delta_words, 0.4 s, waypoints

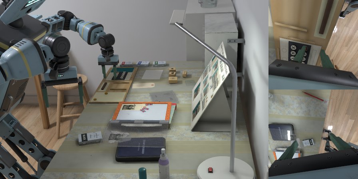R -290 554 1218, -2 100 -2, -98 -2 -18, 110. L -196 776 2019, -1 100 1, -99 -1 16, 50. Base. Camera 808, -3 40 92, 100 7 0

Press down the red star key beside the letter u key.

R right 0 open 1 L down 5 away 1 tipaway 0 B500500500
